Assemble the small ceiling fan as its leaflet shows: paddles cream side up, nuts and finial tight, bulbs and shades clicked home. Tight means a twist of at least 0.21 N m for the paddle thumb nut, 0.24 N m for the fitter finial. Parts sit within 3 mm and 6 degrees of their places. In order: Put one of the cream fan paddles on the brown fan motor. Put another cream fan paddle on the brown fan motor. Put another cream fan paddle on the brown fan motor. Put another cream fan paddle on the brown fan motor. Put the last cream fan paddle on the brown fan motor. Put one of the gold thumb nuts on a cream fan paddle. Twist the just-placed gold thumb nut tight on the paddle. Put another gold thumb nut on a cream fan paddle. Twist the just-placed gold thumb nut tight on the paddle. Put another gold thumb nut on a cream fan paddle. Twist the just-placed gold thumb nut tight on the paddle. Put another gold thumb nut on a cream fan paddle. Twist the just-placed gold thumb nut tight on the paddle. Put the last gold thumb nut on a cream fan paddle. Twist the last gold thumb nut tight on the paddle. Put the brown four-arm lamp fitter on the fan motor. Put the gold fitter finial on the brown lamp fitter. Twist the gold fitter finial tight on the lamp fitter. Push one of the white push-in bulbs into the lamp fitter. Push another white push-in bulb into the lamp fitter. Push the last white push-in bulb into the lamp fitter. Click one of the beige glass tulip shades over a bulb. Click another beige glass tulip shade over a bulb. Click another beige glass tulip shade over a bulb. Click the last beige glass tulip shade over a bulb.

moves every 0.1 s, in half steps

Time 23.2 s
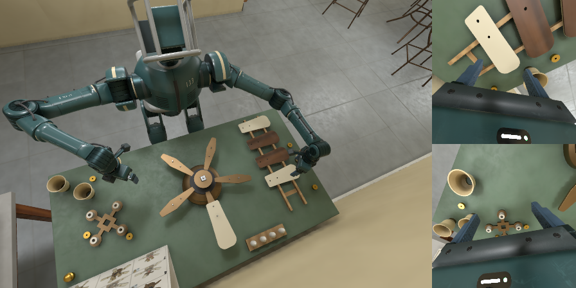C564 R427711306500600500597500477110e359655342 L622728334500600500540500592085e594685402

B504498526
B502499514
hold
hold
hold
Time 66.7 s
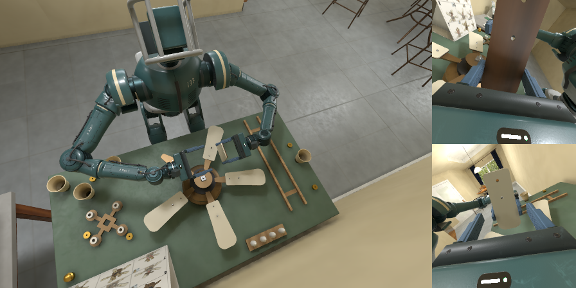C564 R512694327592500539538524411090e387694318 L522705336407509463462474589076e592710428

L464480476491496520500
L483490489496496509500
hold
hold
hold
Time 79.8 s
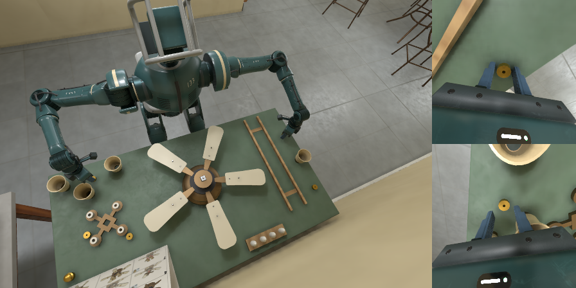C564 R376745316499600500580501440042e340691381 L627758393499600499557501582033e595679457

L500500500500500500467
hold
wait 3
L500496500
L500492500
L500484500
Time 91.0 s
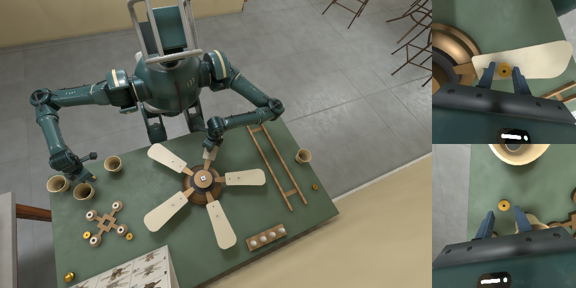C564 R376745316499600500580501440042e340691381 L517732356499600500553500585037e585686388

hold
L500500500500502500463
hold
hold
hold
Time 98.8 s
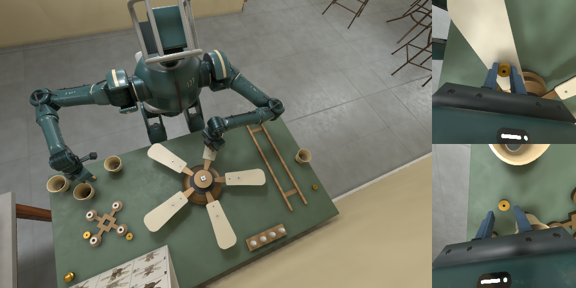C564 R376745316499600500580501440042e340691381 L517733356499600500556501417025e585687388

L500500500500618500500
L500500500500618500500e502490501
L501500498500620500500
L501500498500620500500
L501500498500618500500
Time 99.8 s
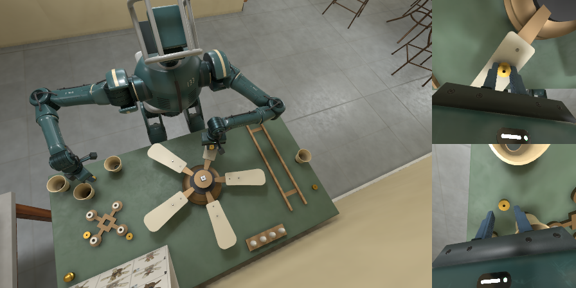C564 R376745316499600500580501440042e340691381 L517733356499600501400499497025e586685388

L499500497498620499500
L499500497498618499500
L499500497498618499500
L499500497500588500500
L499500497500542500500
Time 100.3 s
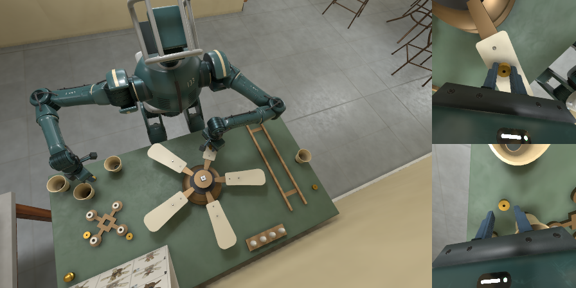C564 R376745316499600500580501440042e340691381 L517733356499600501437499578025e586684388

hold
hold
L500500500500500500500
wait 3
L500500500500500500512
hold
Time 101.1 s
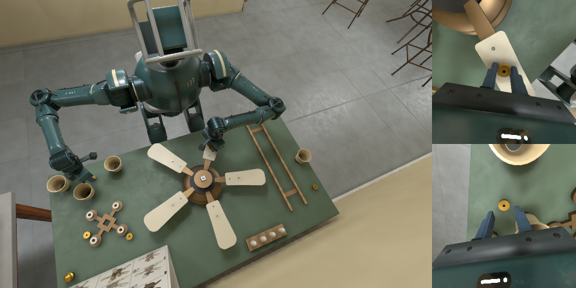C564 R376745316499600500580501440042e340691381 L517733356499600501439499579032e586684388

hold
hold
L500500500500494500500
L500500500500456500500
L498500499500412500500
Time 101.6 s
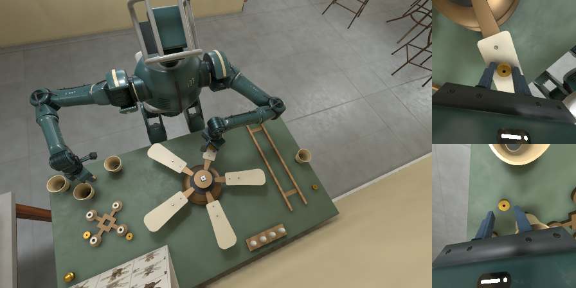C564 R376745316499600500580501440042e340691381 L517733356499600501424499565037e586684388

L498500499500388500500
L501500498498382499500
L501500498498380499500
L500500500500380500500e500500500
L499500502500382500500
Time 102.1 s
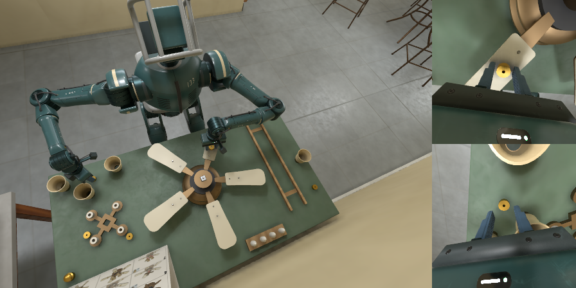C564 R376745316499600500580501440042e340691381 L517733356499600500407499464037e585685388

L500500500500382500500
L500500500500382500500
L500500500500382500500
L500500500500382500500e502502501
L500500500500382500500
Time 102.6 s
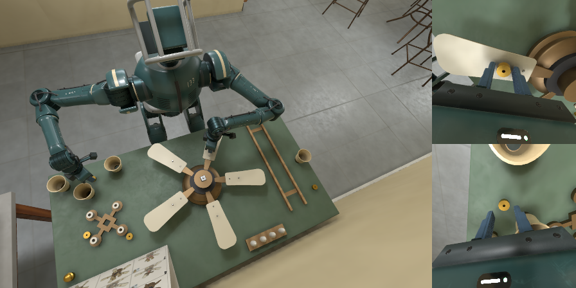C564 R376745316499600500580501440042e340691381 L517733356499600500487500401037e585687388

L500500500500382500500
L500500500500384500500
L500500500500382500500e502500501
L500500500500380500500
L500500500500382500500
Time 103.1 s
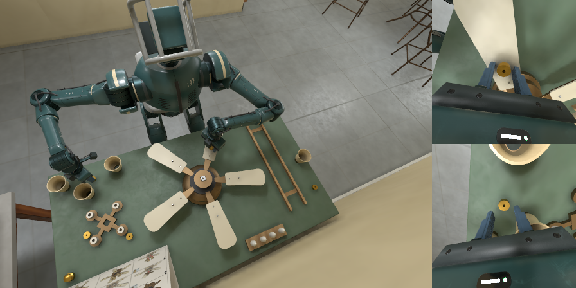C564 R376745316499600500580501440042e340691381 L517733356499600500580501440037e585687388

L500500500500380500500
L500500500500380500500
L500502500500382500500
L500502500500382500500
L500500500500388500463e500500500
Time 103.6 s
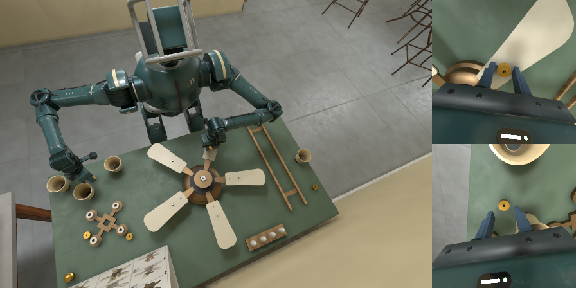C564 R376745316499600500580501440042e340691381 L517733356499600501591500542037e585690388

L500498500498424499500
L500500500498470499500
hold
L500500500499506502500
L500500500499542502500
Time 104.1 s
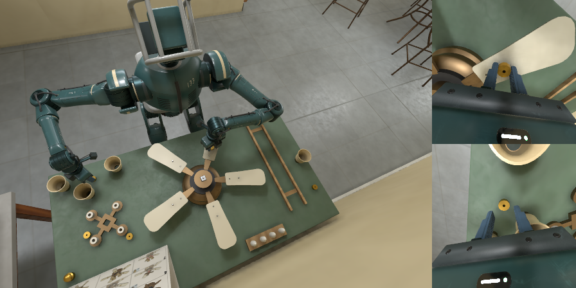C564 R376745316499600500580501440042e340691381 L517733356499600500581500558025e585689388

L500500500500584500500
L500500500500608500500
L500500500500614500500
L500500500500612500500
L500500500500612500500
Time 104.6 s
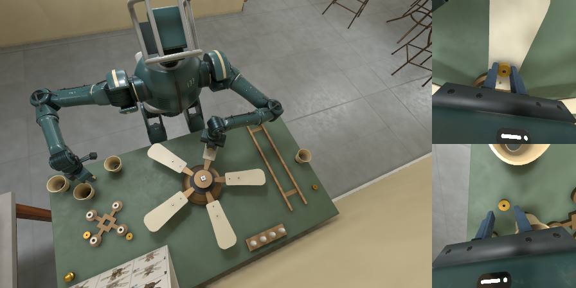C564 R376745316499600500580501440042e340691381 L517733356499600500594501466025e585689388

L500500500500614500500e500492500
L500500500500614500500
L500500500501614498500
L500500500501612498500
L500500500500612500500
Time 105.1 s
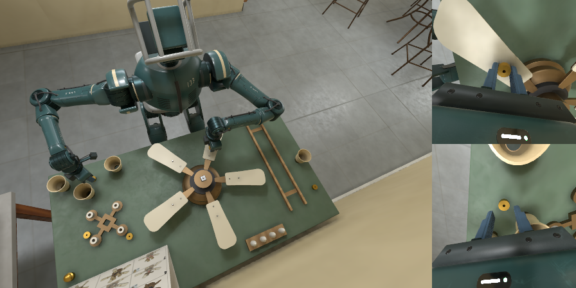C564 R376745316499600500580501440042e340691381 L517733356499600500519500402025e585687388

L501500498500612500500e502490501
L501500498501614498500
L501500498500612500500
L501500498500612500500
L501500498500614500500
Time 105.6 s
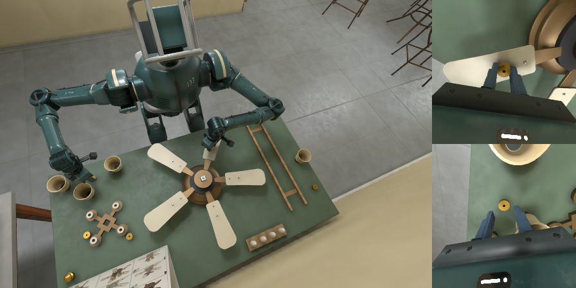C564 R376745316499600500580501440042e340691381 L517733356499600500426499433025e585686388

L501500498500614500500
L501500498500612500500
L501500498500590500500
L499500497500564500500
L499500497500534500500
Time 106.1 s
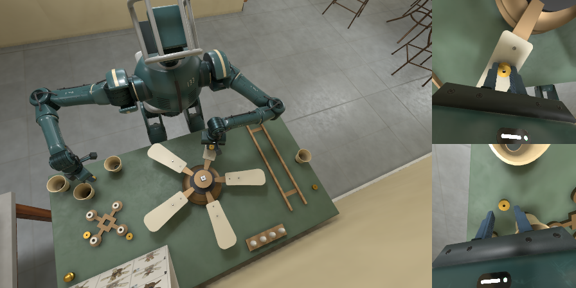C564 R376745316499600500580501440042e340691381 L517733356499600501400499504025e585686388

L499500497498514499500
hold
hold
L499500497500504500515
hold
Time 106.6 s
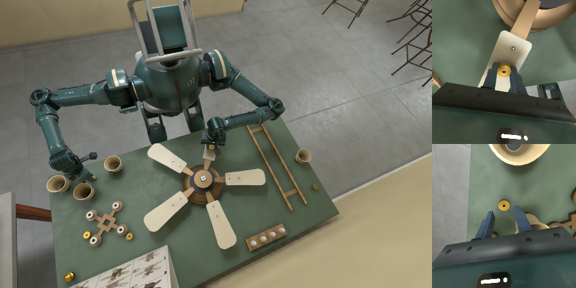C564 R376745316499600500580501440042e340691381 L517733356499600501400499507030e585686388

hold
hold
hold
hold
R500510500 L500496500
R500522500 L500492500
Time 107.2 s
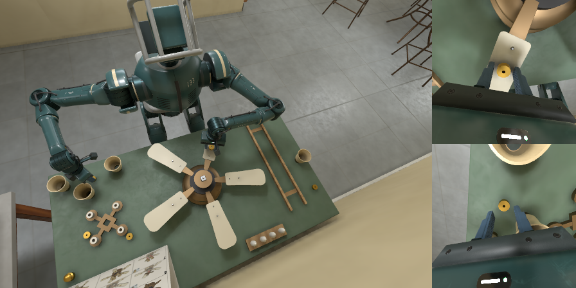C564 R376747316499600500580501440042e340691381 L517732356499600500400499508040e585685388

R500540500 L500484500
R499550502e500504500 L502478501500498500500
R501544503e501500498 L512472503500494500500e510478507
R500530500498500499460e499494497 L526468505500486500500
R500514500498500499460 L551466508500470500500
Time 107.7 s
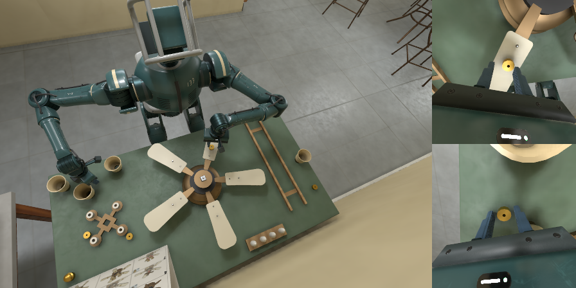C564 R376757316499600500580501440037e340690380 L520726357499600500400499500040e587681390

R500504500500500500460 L577468513500454500500
L603466518500440500500
L620466518500430500500
L629466519500426500500
L626468521501426498500
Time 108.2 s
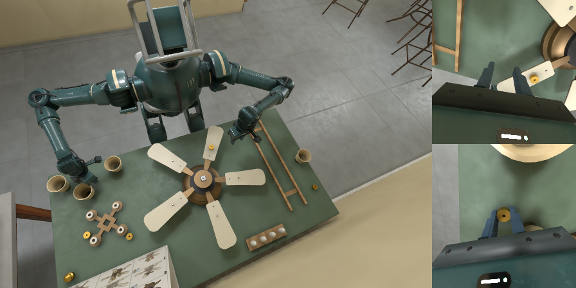C564 R376757316499600500580501440025e340689380 L549717360499600499417499444040e597678414

L611472519501434498500e512486585
L596476514501444498500e507488566
L568482509500460500500e502490542
L543488505500474500500
L520494504501488498500
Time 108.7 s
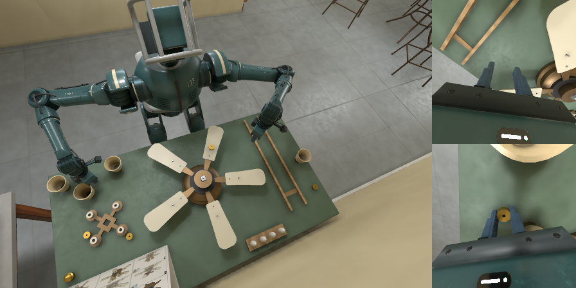C564 R376757316499600500580501440025e340689380 L569712363499600499445499417040e599675430

hold
hold
hold
R500496500
R500492500
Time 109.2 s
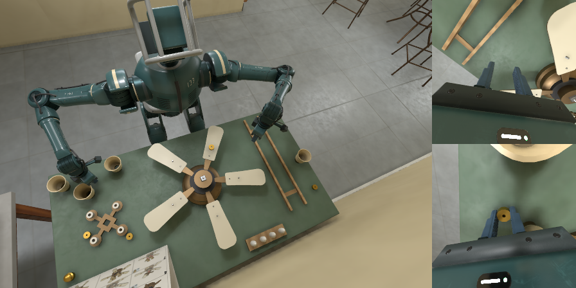C564 R376756316499600500580501440025e340689380 L569712363500600500445500416040e599675430

R500488500
R500482500
R504468502500494500500
R510454502500486500500
R524438506500472500500e502504496
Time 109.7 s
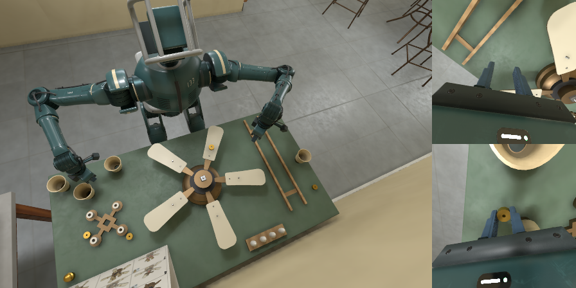C564 R377748316499600500584500446025e339689381 L569712363500600500445500417040e599675430

R538426507500456500500e502502486
R558422511500442500500e502492470
R580428516502432501500e505480446
R600448520502428501500e511468427
R616466523502426501500e518460410
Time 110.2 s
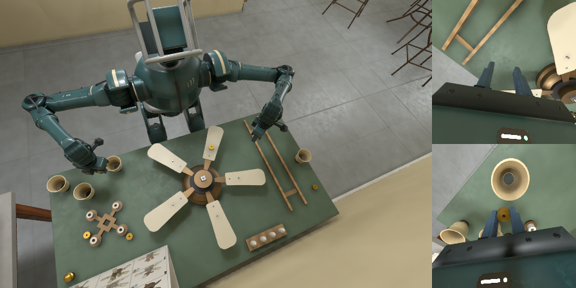C564 R397731320499600500600501500025e341686371 L569712363500600500445500417040e599675430

R625480527501426498500
R629486528501426498500
R631488529501426498500
R632488527501426498500
R632488527503426499500
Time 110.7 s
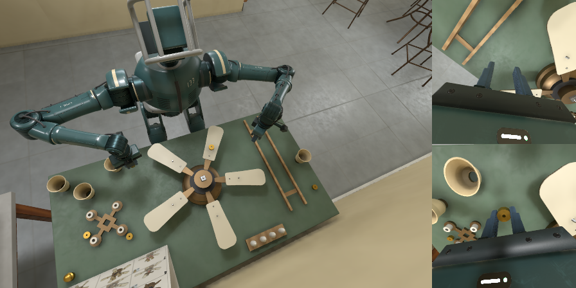C564 R431727327498600499577502563025e355669340 L569712363500600500445500417040e599675430

R633486526501428498500e623434393
R633486526502428496500e635442412
R631484525502428496500
R618484524501434498500
R600484520501446498500
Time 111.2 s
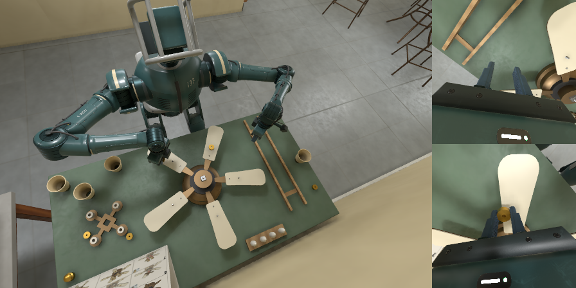C564 R463723333499600499525502597025e389656318 L569712363500600500445500417040e599675430

R571488512501462498500 L500500500
R544490508501476498500
R521494502501488498500e516490498
hold
hold
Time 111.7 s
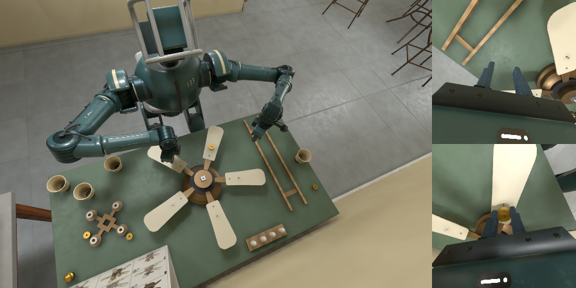C564 R471721335499600499509501600025e400654315 L569712363500600500445500417040e599675430

hold
R502508501498492499500
R502518501498484499500
R500532500500482500500
R501540498500484500500
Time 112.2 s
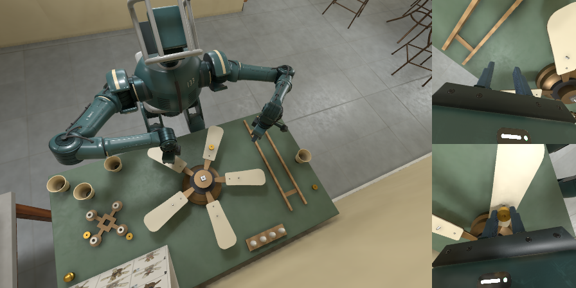C564 R472726335500600499499501600025e401656315 L569712363500600500445500417040e599675430

R500540500500490500500
R500532500
R500522500
R500514500
hold
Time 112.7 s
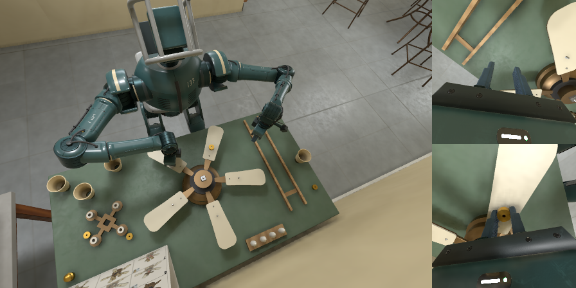C564 R472732334500600499496501600025e402660313 L569712363500600500445500417040e599675430

hold
R500504500500548500500
R500504500500596500500e502492501
R500504500500620500500
R500504500500622500500
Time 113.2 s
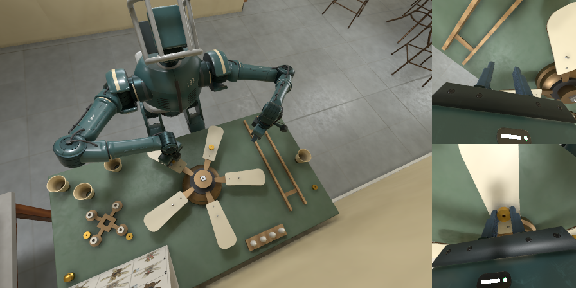C564 R472732334500600499558501582025e402659313 L569712363500600500445500417040e599675430

R500504500500620500500e499488502
R499502502500622500500
R499502502500622500500
R499502502500620500500
R500502500500620500500e503486503
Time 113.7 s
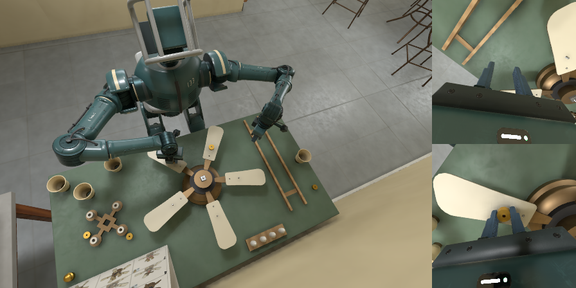C564 R472732334500600499599500488025e403657314 L569712363500600500445500417040e599675430

R500502500500622500500
R500502500500624500500
R500502500500622500500
R500502500500622500500e505484504
R500502500500622500500
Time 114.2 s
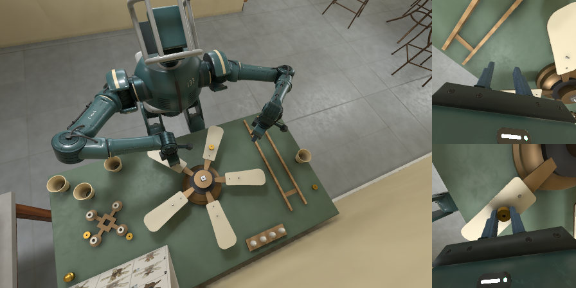C564 R472732334500600499535499406025e403654315 L569712363500600500445500417040e599675430

R500502500500622500500
R500502500500620500500
R500502500500622500500e507484505
R500502500500620500500
R500502500500620500500
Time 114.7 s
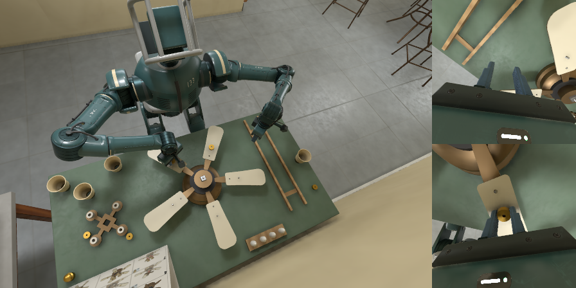C564 R472732335500600499433499426025e404650316 L569712363500600500445500417040e599675430

R500502500500622500500
R500502500500622500500e508484506
R500502500500620500500
R500502500500620500500
R500502500500620500500e508482508
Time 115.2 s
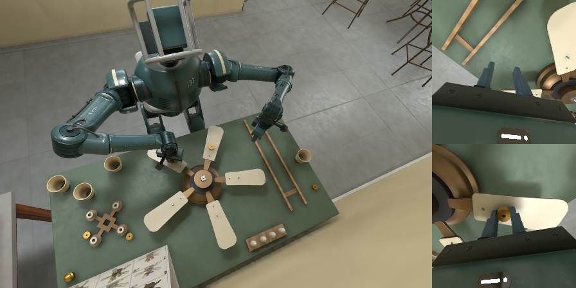C564 R472732335500600499403500525025e406646317 L569712363500600500445500417040e599675430

R500502500500620500500
R500502500500612500500
R500502500500572500500
R498502499500528500500
hold
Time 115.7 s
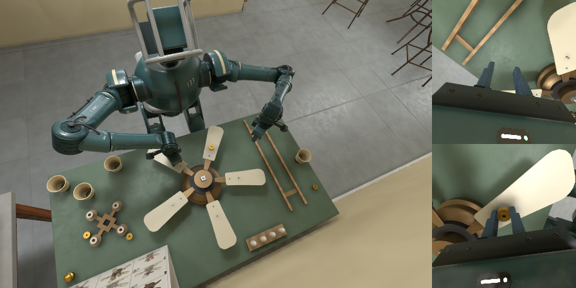C564 R472732335500600499438501579025e407643318 L569712363500600500445500417040e599675430

hold
R500500500
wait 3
R500500500500500500512
hold
hold
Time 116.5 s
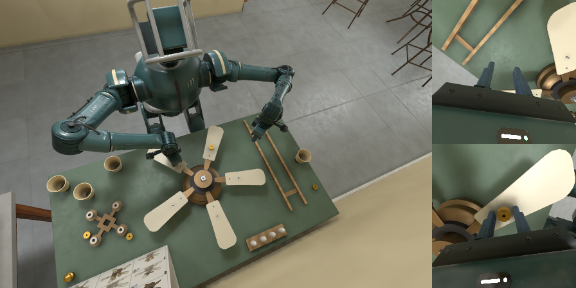C564 R472732335500600499438501579037e407643318 L569712363500600500445500417040e599675430

hold
R500500500500482500500
R500500500500438500500
R500502500500400500500
R500502500500384500500e494516493
